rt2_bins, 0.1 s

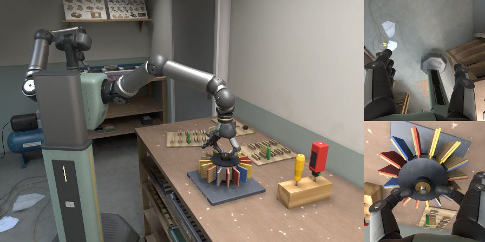R -289 -770 134, 1 -3 -100, 68 73 -1, 42, tips 0 -31 129, 23 100 132, 0 29 131, -23 99 132. L 605 235 277, 1 0 -100, 0 -100 0, 126, tips 0 76 145, 23 -74 147, 0 -74 147, -23 -74 147. Base. Camera -1366 -728 678, 93 11 -35, 12 -99 -1

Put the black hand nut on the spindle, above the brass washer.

0 128 128 130 128 128 128 170 128 128 128 128 128 128 128 128 128 128 127 129 128 128 128 128 128 128 0 128 128 128 128 128 128 128 128 128 128 128 128 128 128 128
